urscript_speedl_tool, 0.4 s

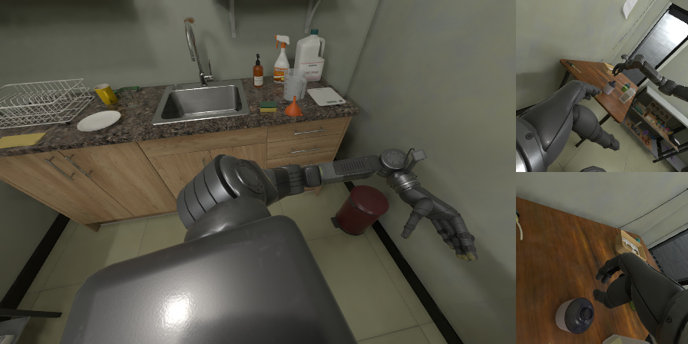R 656 489 -376, 3 100 -6, 83 -6 -55, 19, tips 15 30 124, 23 63 125, 6 64 125, -10 40 66, -21 39 59. L 403 413 141, -37 31 -87, -91 5 40, 96, tips 15 12 123, 21 -106 124, 4 -106 126, -12 -107 122, -28 -104 102. Base. Head 72 48. Camera 660, -2 75 67, 100 2 0

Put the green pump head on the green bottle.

speedl(in_tool([0.001, 0.002, 0.002, 0.00, -0.01, 0.00]), a=5) # right
rq_move(207) # right
set_thumb([0.000, 0.000, 0.000]) # right
set_index([0.000, 0.000, 0.000]) # right
set_middle([0.000, 0.000, 0.000]) # right
set_ring([0.000, 0.000, 0.000]) # right
set_little([0.000, 0.000, 0.000]) # right
speedl(in_tool([-0.001, -0.002, 0.000, 0.00, 0.01, 0.00]), a=5) # left
rq_move(0) # left
set_thumb([0.000, 0.000, 0.000]) # left
set_index([0.000, 0.000, 0.000]) # left
set_middle([0.000, 0.000, 0.000]) # left
set_ring([0.000, 0.000, 0.000]) # left
set_little([0.000, 0.000, 0.000]) # left
set_base([0.240, 0.074, -0.125])
set_head([0.00, 0.00])
